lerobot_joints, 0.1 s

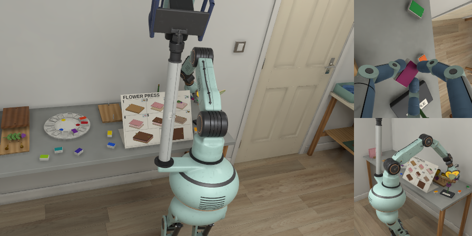R joints -1 49 79 -44 37 150, 665 -91 117, 29 -41 -87, -47 -85 24, 25, tips 0 -21 147, 14 8 144, -19 13 147. Torso joints 309. Base. Camera -1130 420 1113, 82 -19 -54, -15 -98 12
{"j1.pos": -1.2, "j2.pos": 49.3, "j3.pos": 78.8, "j4.pos": -43.7, "j5.pos": 36.9, "j6.pos": 150.0, "grip.pos": 17, "thumb_x.pos": 0.0, "thumb_y.pos": -21.5, "thumb_z.pos": 147.0, "index_x.pos": 14.3, "index_y.pos": 7.6, "index_z.pos": 144.5, "middle_x.pos": -19.3, "middle_y.pos": 13.4, "middle_z.pos": 146.6, "t1.pos": 309.3, "forward.pos": 0.0, "left.pos": 0.0, "turn_left.pos": 0.0}

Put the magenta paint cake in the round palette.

{"j1.pos": -4.9, "j2.pos": 45.0, "j3.pos": 79.9, "j4.pos": -40.9, "j5.pos": 39.4, "j6.pos": 145.5, "grip.pos": 7, "thumb_x.pos": 0.0, "thumb_y.pos": -15.7, "thumb_z.pos": 145.0, "index_x.pos": 14.2, "index_y.pos": 7.5, "index_z.pos": 144.5, "middle_x.pos": -13.3, "middle_y.pos": 5.4, "middle_z.pos": 144.6, "t1.pos": 309.3, "forward.pos": 0.0, "left.pos": -0.1, "turn_left.pos": 0.0}
